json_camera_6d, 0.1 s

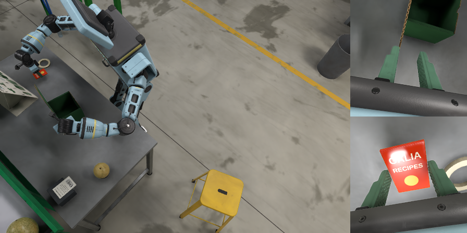R -1016 -325 1865, 2 38 93, -65 -70 30, 60. L -651 41 1465, -44 -3 90, 75 -57 34, 30. Base. Camera 1647, 9 -46 -88
{"right": {"position": [-1.016, -0.325, 1.865], "rotation": [-0.759, 0.609, -0.230, -0.651, -0.698, 0.298], "gripper": 0.060}, "left": {"position": [-0.651, 0.041, 1.465], "rotation": [-0.497, -0.824, -0.274, 0.749, -0.566, 0.344], "gripper": 0.030}, "base": [0.000, 0.000, 0.000]}

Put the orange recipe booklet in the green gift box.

{"right": {"position": [-0.991, -0.319, 1.825], "rotation": [-0.679, 0.676, -0.287, -0.734, -0.623, 0.270], "gripper": 0.059}, "left": {"position": [-0.651, 0.042, 1.465], "rotation": [-0.497, -0.823, -0.274, 0.749, -0.566, 0.344], "gripper": 0.030}, "base": [0.000, 0.000, 0.000]}
